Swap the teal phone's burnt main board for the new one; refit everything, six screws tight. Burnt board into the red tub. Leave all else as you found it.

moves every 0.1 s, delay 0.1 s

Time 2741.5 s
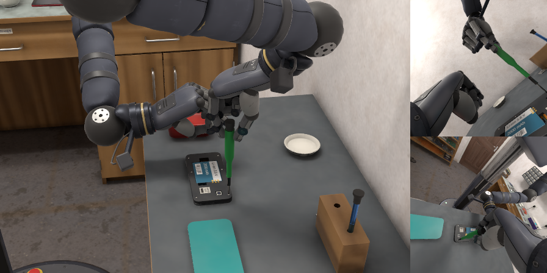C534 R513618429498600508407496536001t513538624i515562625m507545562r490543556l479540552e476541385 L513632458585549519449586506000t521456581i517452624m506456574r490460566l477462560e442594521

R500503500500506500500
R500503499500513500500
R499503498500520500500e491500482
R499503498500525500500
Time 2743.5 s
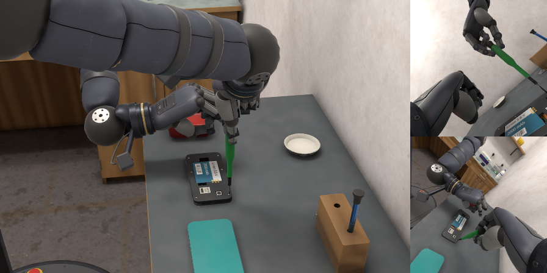C534 R513618429507600505491495599001t512538624i515562625m507545562r490543556l479540552e458539360 L513632458585549519449586506000t521456581i517452624m506456574r490460566l477462560e442594521

R500503500500509500500
R500503500
hold
hold
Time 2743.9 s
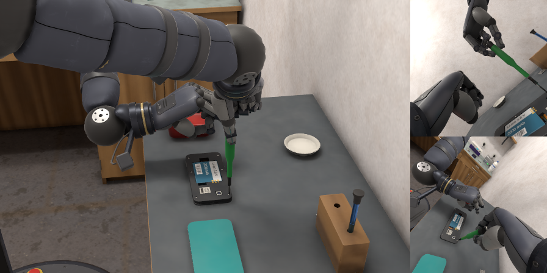C534 R513618429508600505502495600001t512538624i515562625m507545562r490543556l479540552e456539358 L513632458585549519449586506000t521456581i517452624m506456574r490460566l477462560e442594521

R500501499
R499499499
R500497499
R500496499500499500500
R501497499500490500500
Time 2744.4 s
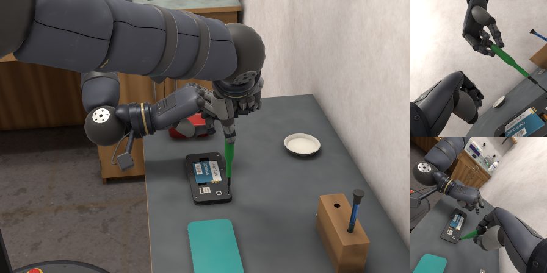C534 R512618428507600505502495600001t513538624i515562625m507545562r490543556l479540552e456538357 L513632458585549519449586506000t521456581i517452624m506456574r490460566l477462560e442594521

R501499499500479501500
R502500500500466501500e522506523
R503500501500456500500
R503500502500451500500e532503540
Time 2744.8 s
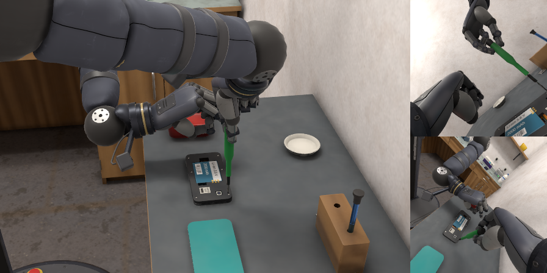C534 R513617428505600507465495593001t513538624i515562625m507545562r490543556l479540552e464541366 L513632458585549519449586506000t521456581i517452624m506456574r490460566l477462560e442594521

R502500502500450500500
R502499502500451500500
R501500502499451500500e527497547
R501500502499450500500
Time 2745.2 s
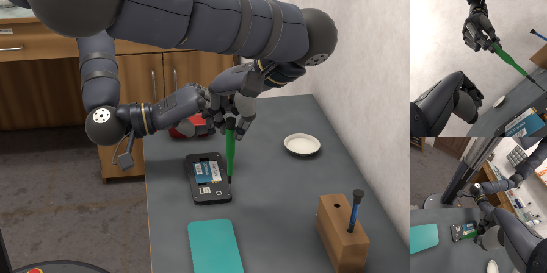C534 R514617429499600510411495546001t513538624i515562625m507545562r490543556l479540552e476541384 L513632458585549519449586506000t521456581i517452624m506456574r490460566l477462560e442594521

R501500502499452500500
R501500501499460500500e512494529
R501500501498471500500
R500500500499485500500
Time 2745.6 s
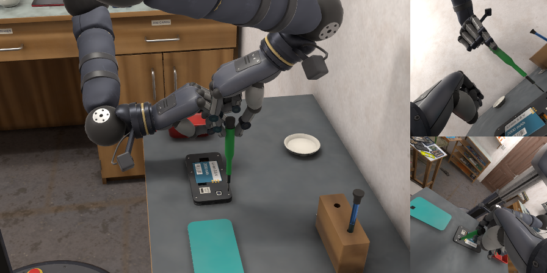C534 R514617429494600507401495489001t513538624i515562625m507545562r490543556l479540552e481540395 L513632458585549519449586506000t521456581i517452624m506456574r490460566l477462560e442594521

R499501499500495500500
hold
R500501500
hold
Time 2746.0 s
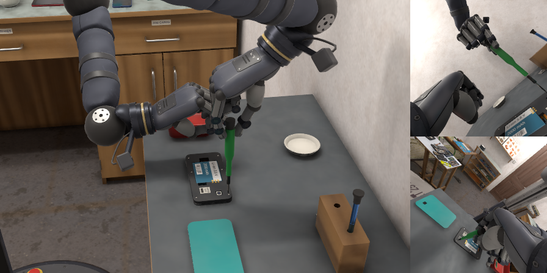C534 R514617429493600506403495476001t513538624i515562625m507545562r490543556l479540552e482539397 L513632458585549519449586506000t521456581i517452624m506456574r490460566l477462560e442594521

hold
hold
hold
R500499500t502502500i500498500m500499512r500498510l500499507
